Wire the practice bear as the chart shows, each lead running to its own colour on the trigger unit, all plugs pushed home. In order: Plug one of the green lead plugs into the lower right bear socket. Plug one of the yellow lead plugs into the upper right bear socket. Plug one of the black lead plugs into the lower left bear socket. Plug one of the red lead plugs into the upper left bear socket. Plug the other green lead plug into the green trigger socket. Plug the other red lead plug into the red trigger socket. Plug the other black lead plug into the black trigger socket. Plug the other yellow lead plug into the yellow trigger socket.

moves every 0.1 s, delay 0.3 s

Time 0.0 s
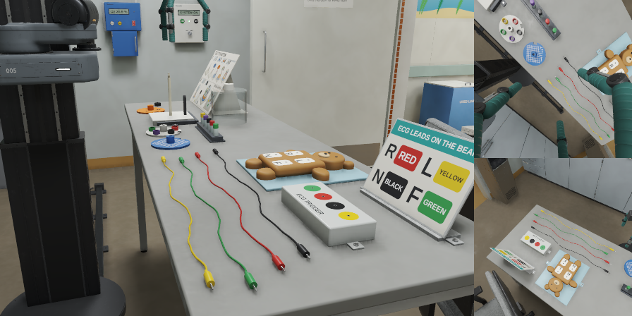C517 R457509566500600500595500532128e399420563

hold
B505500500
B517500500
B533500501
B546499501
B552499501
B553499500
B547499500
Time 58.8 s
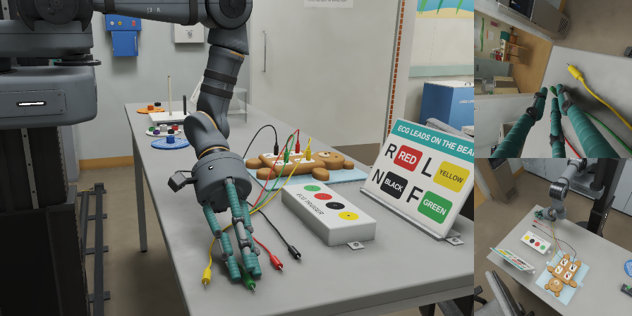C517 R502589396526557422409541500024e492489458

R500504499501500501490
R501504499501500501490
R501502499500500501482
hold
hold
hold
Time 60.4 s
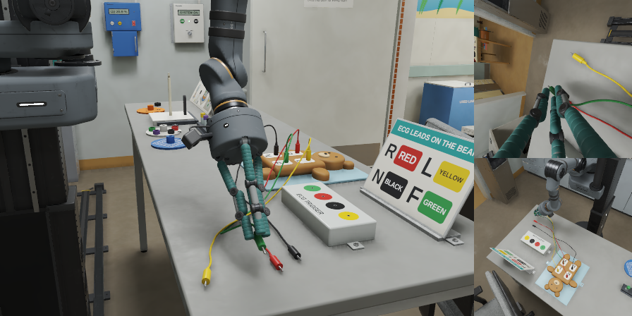C517 R507575405520577439408536516015e488460447

R519491533519504502500
R520491533520504502500
R521492533520504502500
R520492533520504502500
R520492534520504501500
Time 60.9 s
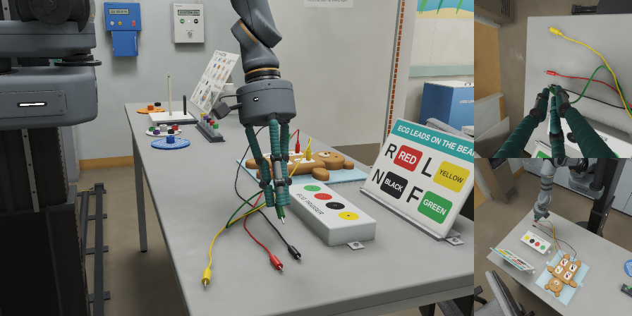C517 R517570422512594467409524533015e483447441

R520492535520504501500
R519492535520504502500
R519493535521503502500
R519494534521503501500
R517498533521504501500
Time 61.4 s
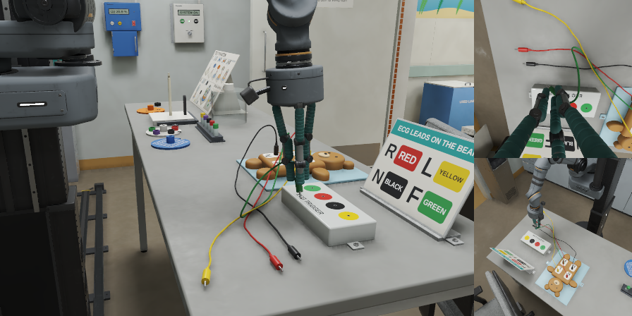C517 R528565439508600500412507546015e484447433

R514503532520504502500
R512511529520504502500
R510517526520504501500
R506520522518504501500
R503519517514504501500
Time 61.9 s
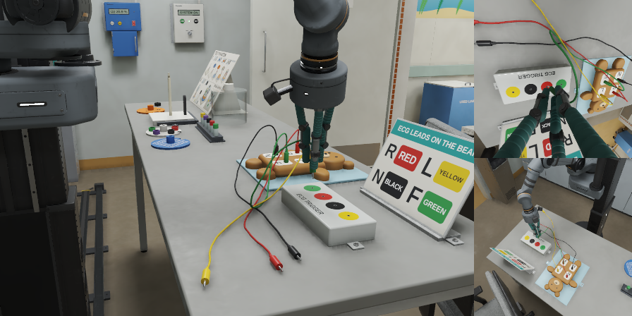C517 R538563457505594534415487551015e489455427

R501512510508502500500
R500504504503501500500
hold
hold
hold
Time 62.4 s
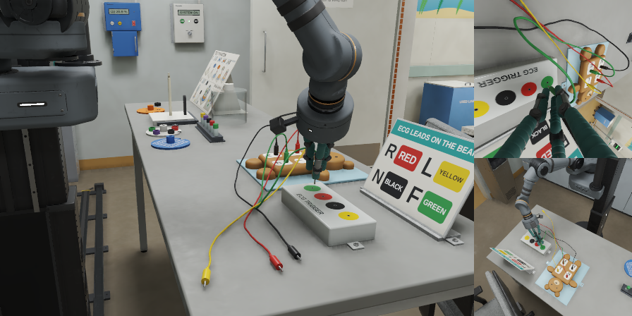C517 R541572466506582557418471550015e495468421

R500501500
hold
hold
hold
R498504501501500499500
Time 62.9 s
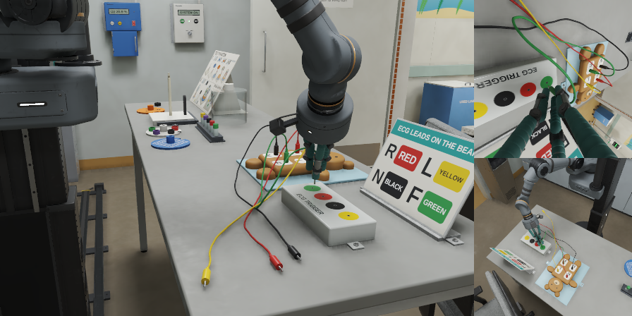C517 R541572467506582557419471550015e495468421

R496508501
R497508501501500500500
R499507500
R500506500
R500506500
hold
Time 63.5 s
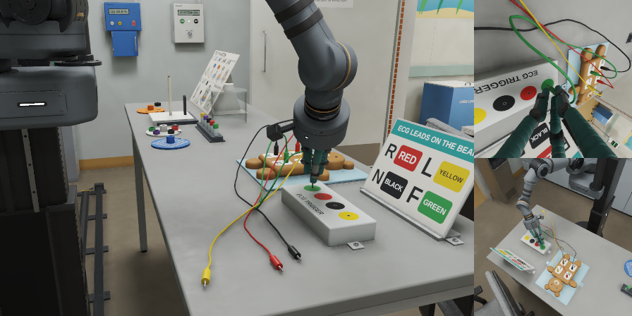C517 R539574467507581558419471550015e496470421

R500503500
hold
hold
R500507500499500500500
R499511500
R499512500498500500500
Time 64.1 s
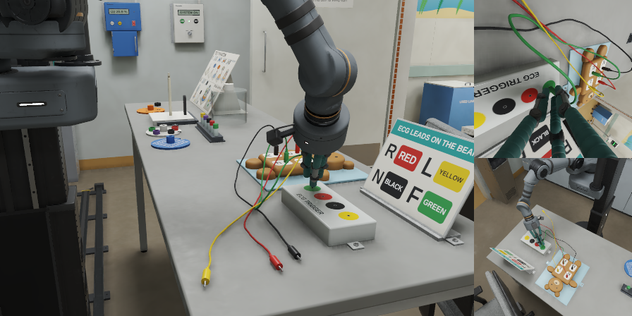C517 R539576467507581559419470550015e496472421

R500511500
hold
hold
R499510500
hold
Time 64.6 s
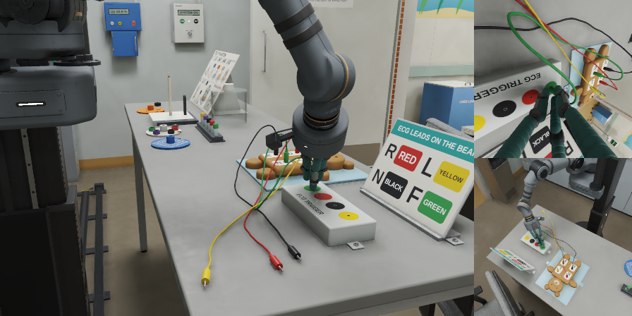C517 R540578467507580559419471550015e497473421

hold
R499511500
hold
R499512500
R499511500
R499505501498500501500
R499499501
R499498501499500501500
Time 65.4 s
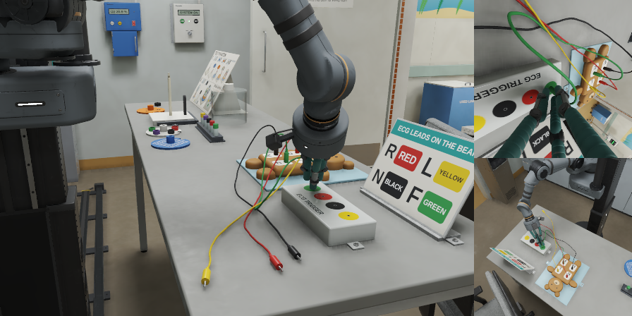C517 R540578467508580559418471550015e497474420

hold
hold
R499498500501499500510
R499498500501499500509
hold
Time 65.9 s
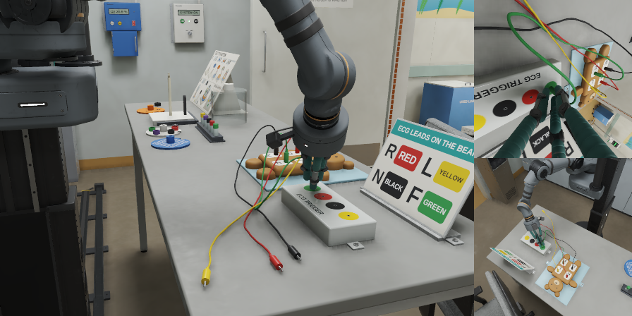C517 R540578467507581558419471551015e496472421

hold
R500495496
R499486489
R497477482498500500500
R495473478496499500500
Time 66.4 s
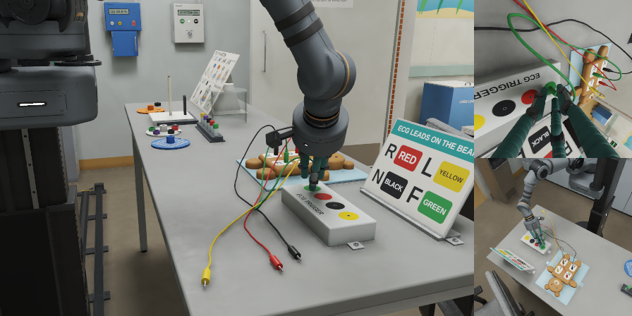C517 R539577467507581559418471550024e496472421

R492476478492498500500
R490482480486497500500
R489488483483496499500
R488492485482496499500
R488496485482496499500
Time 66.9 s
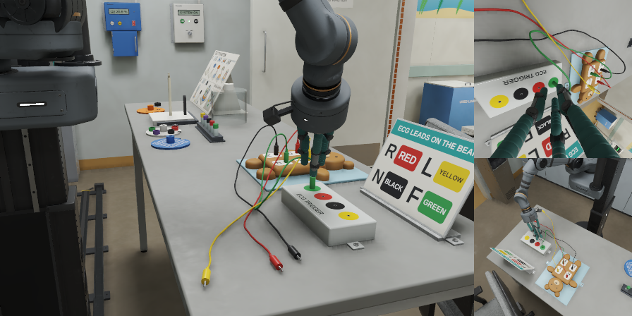C517 R537565456507586551417476551024e492461416

R489498486481496499500
R489500486481496499500
R489501486481496499500
R489502486481496498500
R490503486481496498500
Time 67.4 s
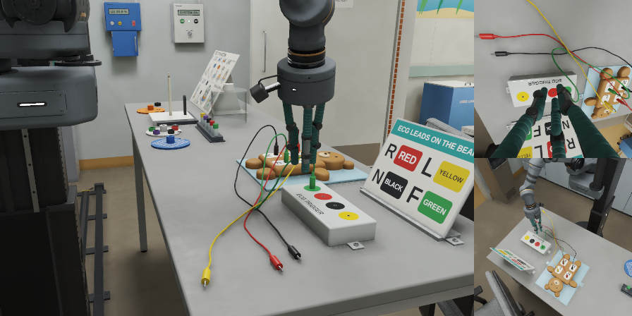C517 R531561448507597522413495550024e485448425

R489505486481496499500e496498531
R489505487481497499500
R489505488481497498500
R490506487481496498500
R490507486481496498500
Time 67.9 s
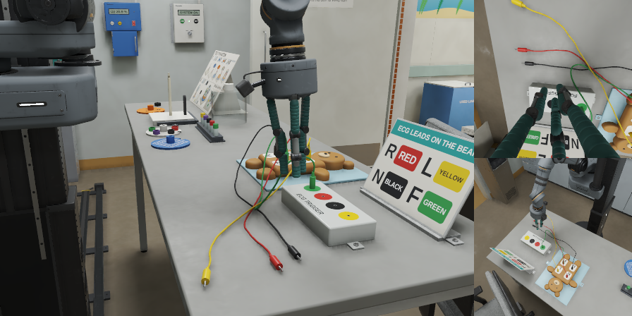C517 R525563440509599490410513542024e481444438

R490509486481496498500
R490511488481496498500
R489513488481496498500
R489515488481496498500
R490518488482496498500
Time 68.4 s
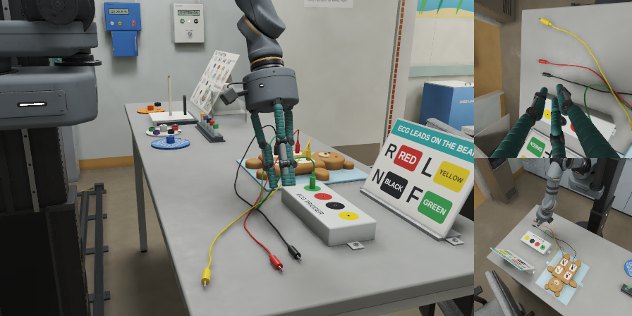C517 R519567433514590459408528529024e481448452

R490521488482496497500
R489523488482496497500
R489522489483496498500
R491519491486496499500
R494513494491497499500
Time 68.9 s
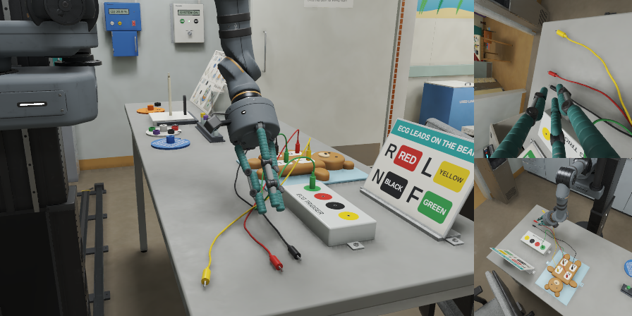C517 R513576426521571433408538511024e485464467

R497506497496499499500
hold
hold
hold
hold
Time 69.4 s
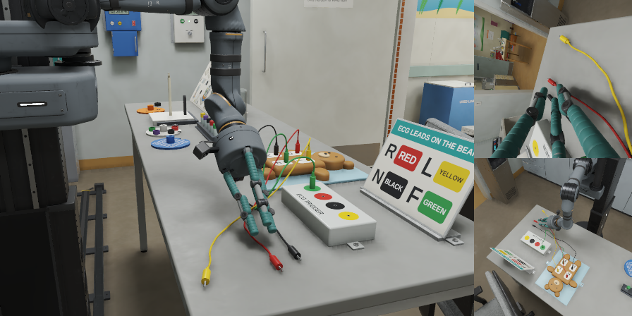C517 R510583422526557422409541500024e485482475

R502502491
R505505483
R507506478500499500500
R507506478
R505508482
R503510488
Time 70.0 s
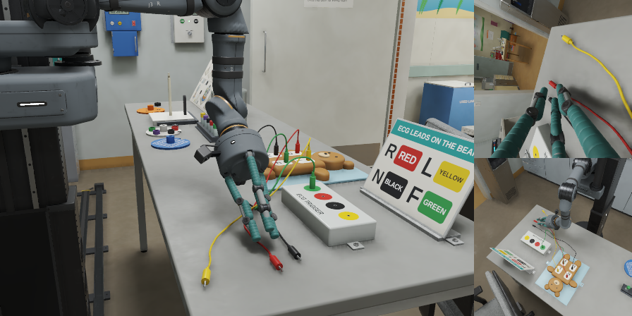C517 R511585418526557422409541500024e487483472

R502511493
R501510496
R501507498
hold
hold
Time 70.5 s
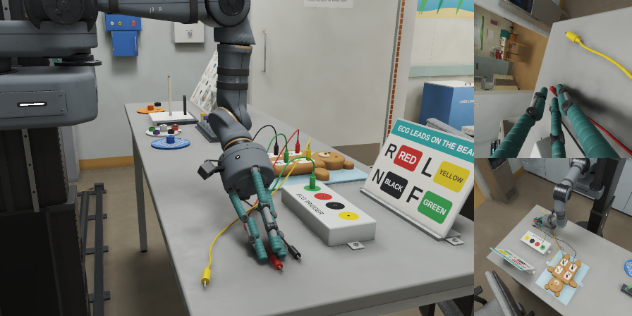C517 R513589410526557422409541499024e490488465

hold
hold
R501504499501499501490
R501504499501499501490
R501504499501500501490
R501503499501500501478
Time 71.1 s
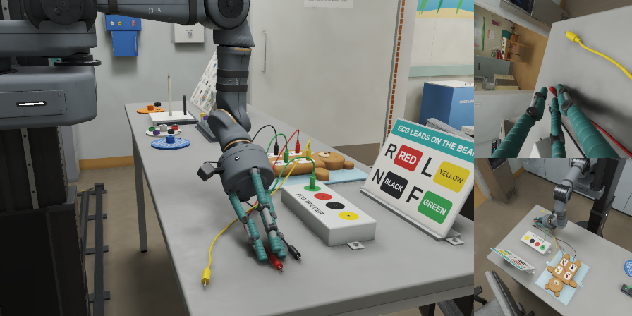C517 R513589410527556422409542499024e490489465

R500502498
R500502498
hold
hold
R502488501505501501500
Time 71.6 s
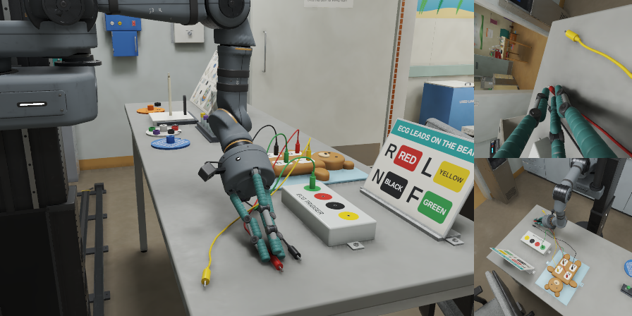C517 R514590410527557423409541499016e491488465

R504474503510503501500
R507467507515504502500
R509469512517504502500
R511476515518505502500
R513483517518505503500
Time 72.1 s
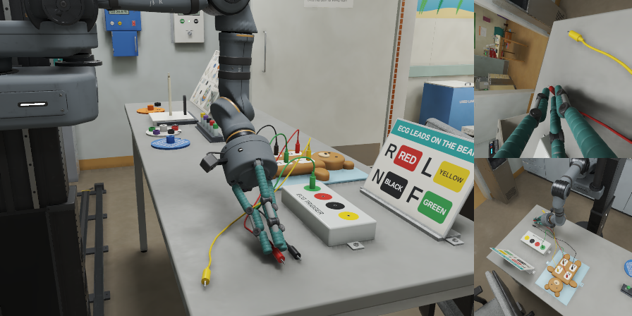C517 R515585411525563427408540503015e491479462

R515487518519504503500
R515490519519504502500
R515491519519504502500
R515491519519504502500
R515491519520504502500
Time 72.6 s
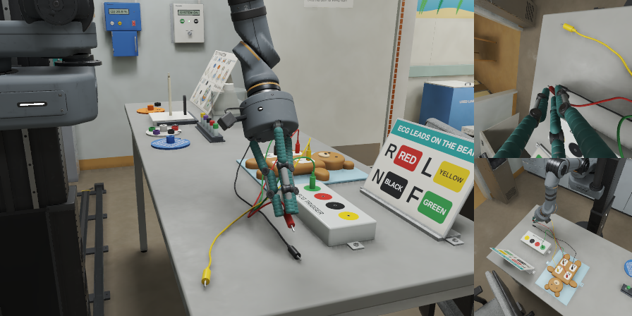C517 R521573419517585450408532522015e487455449

R516491520520504502500
R516491520520504501500
R515492521520504501500
R515492521520504502500
R515492521520504502500
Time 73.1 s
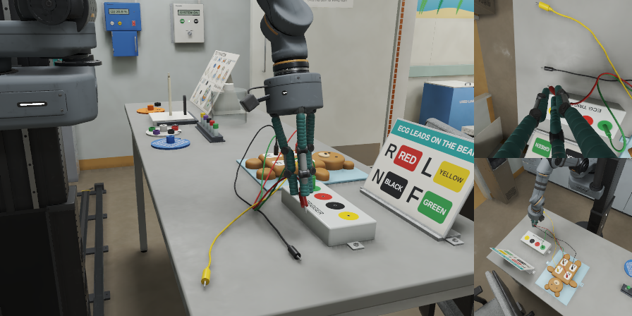C517 R529567429511597480409518538015e485449438

R515493521520504502500
R514496521520504502500
R512500522520504502500
R511504522521504501500
R510509522520504501500
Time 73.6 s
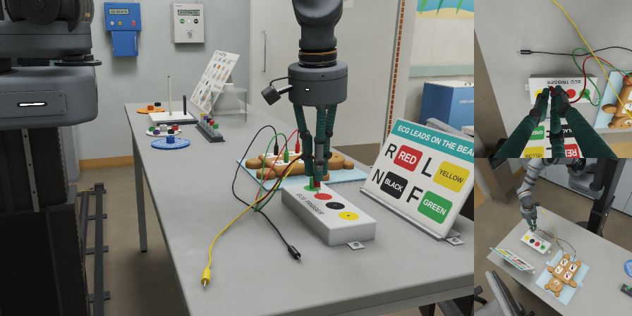C517 R537563440507599513413500549015e487451426

R509514521520504501500
R506518519517504501500
R504518515514504501500
R502512509508502500500
hold
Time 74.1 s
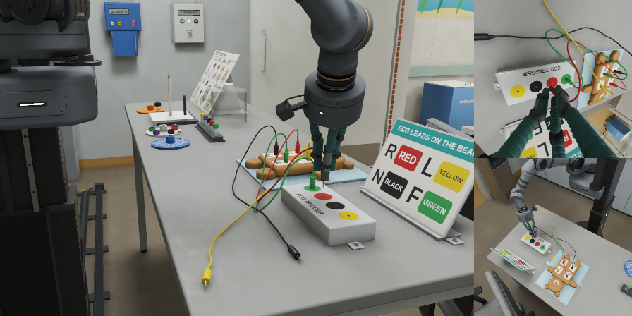C517 R542567451505589546417479551015e493463416

hold
hold
hold
hold
hold
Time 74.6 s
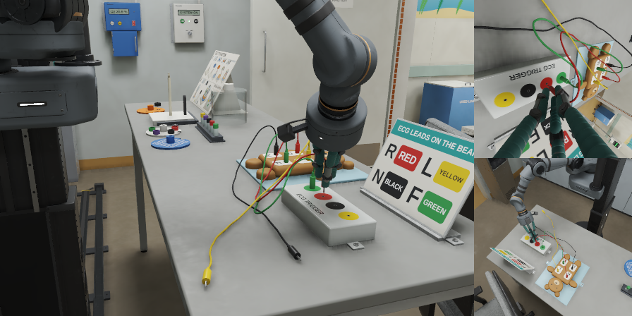C517 R544572455507582557418472551015e496470413

R499504501502500499500
R499508501503500499500
R500509500
R500507500
R500506500
R499506500
